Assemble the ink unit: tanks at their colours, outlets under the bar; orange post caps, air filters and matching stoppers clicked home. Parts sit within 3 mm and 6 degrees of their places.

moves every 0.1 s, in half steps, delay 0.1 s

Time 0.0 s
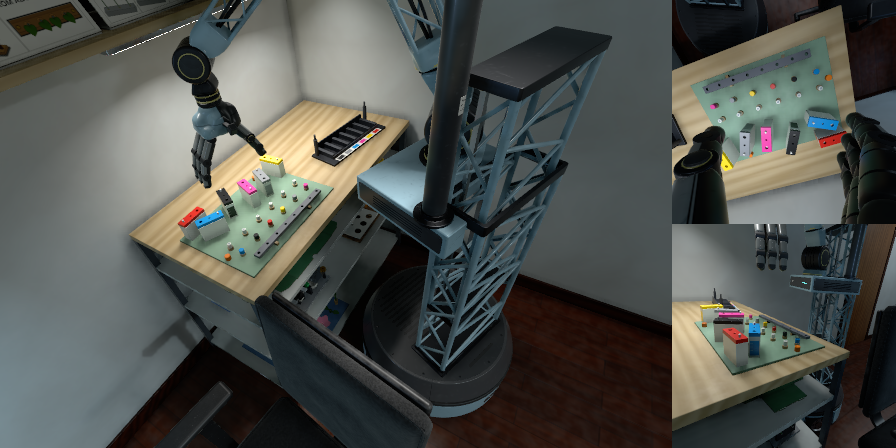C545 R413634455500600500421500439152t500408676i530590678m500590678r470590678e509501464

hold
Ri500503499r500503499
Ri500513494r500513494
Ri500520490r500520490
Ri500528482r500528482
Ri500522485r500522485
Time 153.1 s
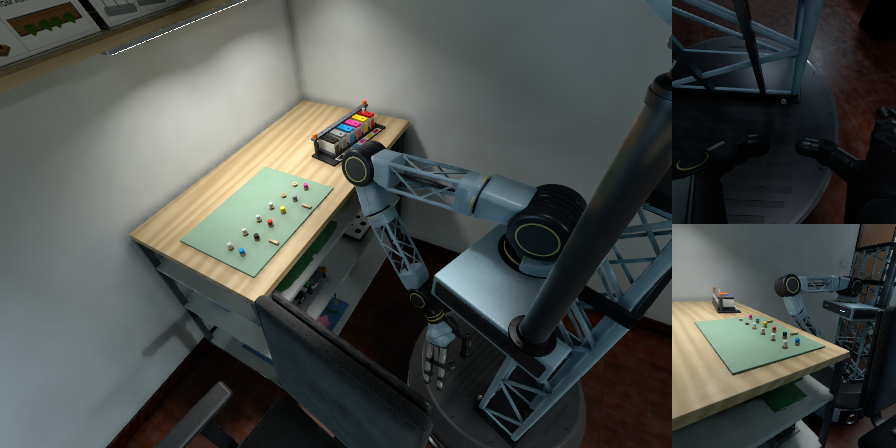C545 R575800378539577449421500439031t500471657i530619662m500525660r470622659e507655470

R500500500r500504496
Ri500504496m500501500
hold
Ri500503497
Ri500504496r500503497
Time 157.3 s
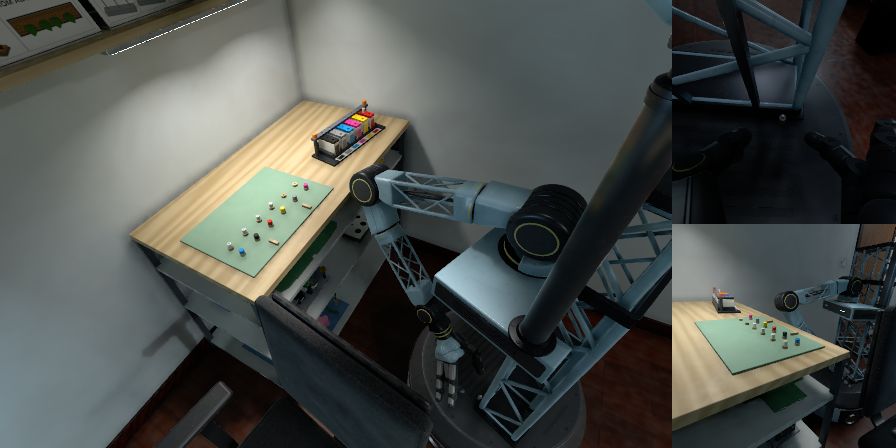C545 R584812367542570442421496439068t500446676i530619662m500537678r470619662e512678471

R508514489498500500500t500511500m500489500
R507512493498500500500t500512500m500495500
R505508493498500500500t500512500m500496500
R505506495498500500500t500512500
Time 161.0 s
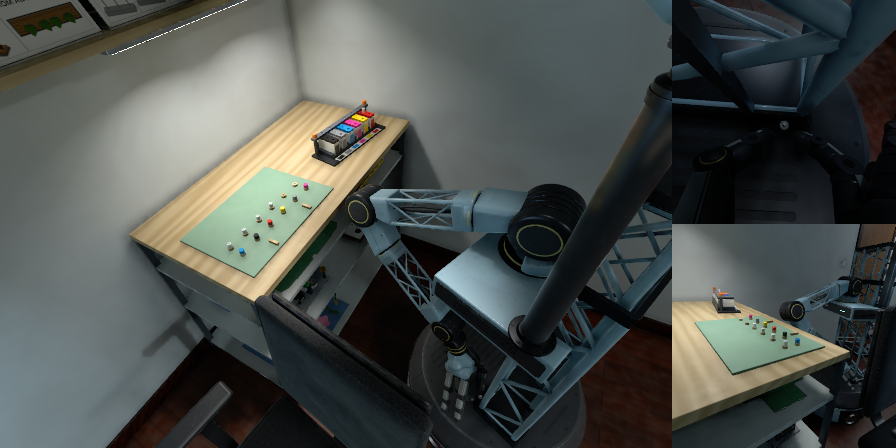C545 R588820361533584457422499437023t500475676i530625657m500522678r470622659e507689460

R510500488
hold
R502502498500500498500
hold
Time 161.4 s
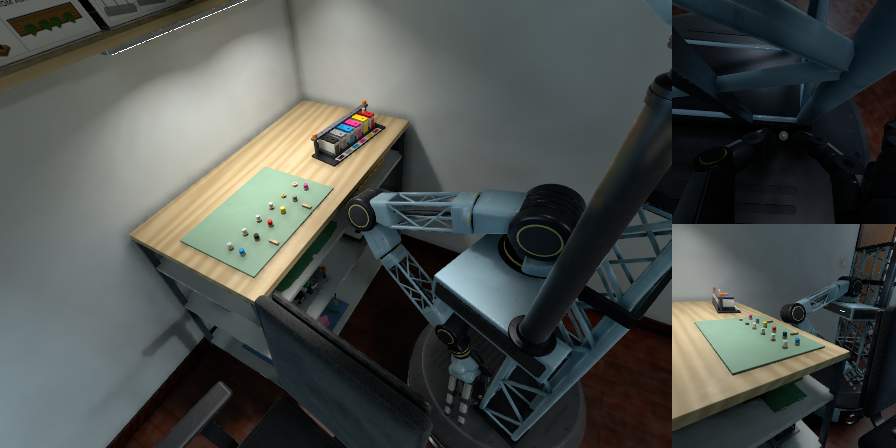C545 R590820359533584457422499437023t500475676i530625657m500522678r470622659e507691458

R500500500
hold
hold
Rt500501500m500498500r500502498
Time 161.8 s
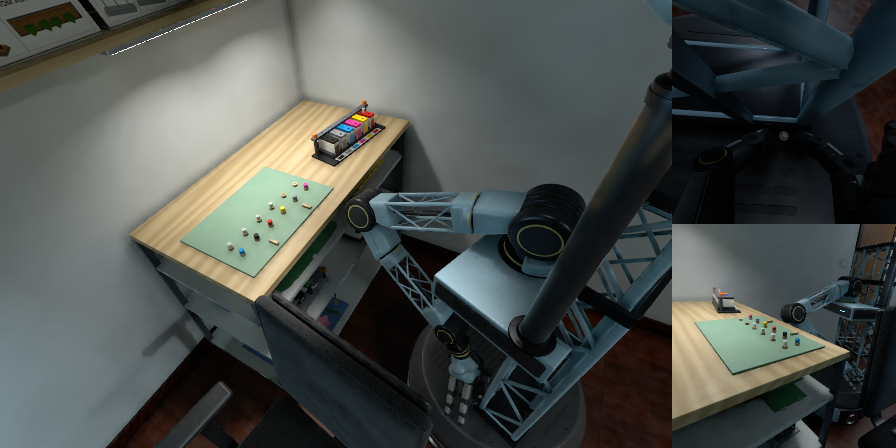C545 R591820359534583457422499437023t500475676i530625657m500522678r470622659e507691458

Rt500505500m500495500
hold
Rm500495500r500503497
Rt500505500m500495500
Rt500505500
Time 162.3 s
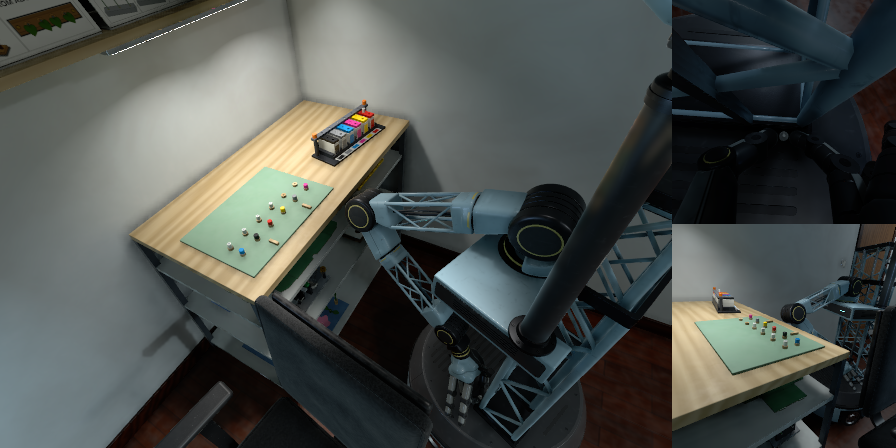C545 R591820359534583457422499437014t500480676i530625657m500517678r470621660e507691458

Rm500497500
Rt500502499i500498501m500495498r500503497
Rt500504498i500493506m500491496r500499501
Ri500493506r500496503
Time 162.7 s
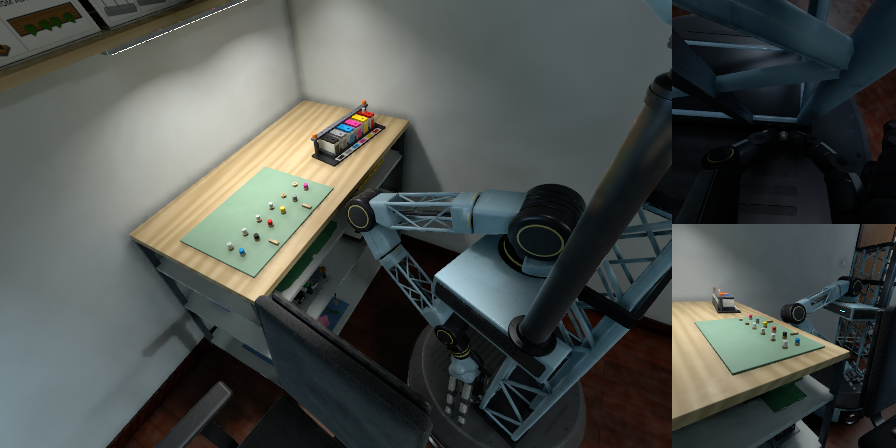C545 R591820359534583457422499437008t500483676i530623658m500514678r470620661e507691458

Ri500492506m500492498r500494505
Rt500504499i500492506m500493498r500494505
Ri500492506r500493505
Ri500492505r500496503
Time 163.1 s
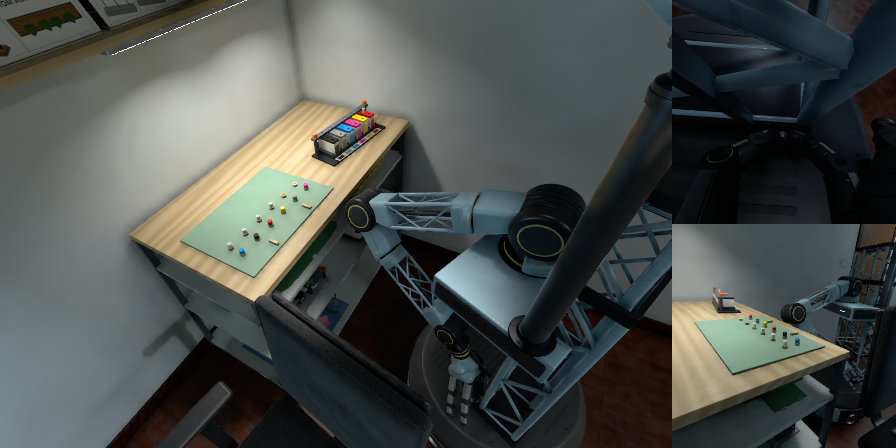C545 R591820359534583457422499437006t500483676i530614665m500513678r470614666e507691458

Rt500505498i500492505r500497502
Ri500493504r500497502
Ri500493504r500499501
Ri500494503r500499501
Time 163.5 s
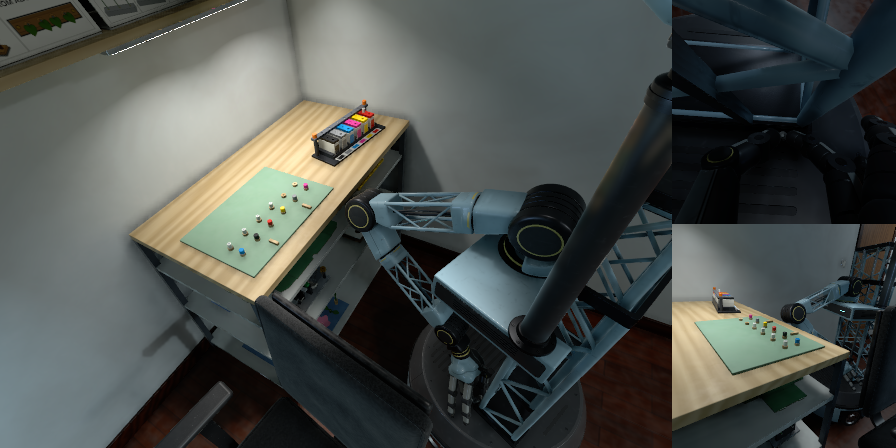C545 R591820359534583457422499437006t500483676i530605671m500513678r470610669e507691458

R500498502500500502500
R497494504498502502500r500501499
R497492506498502502500
R497492506
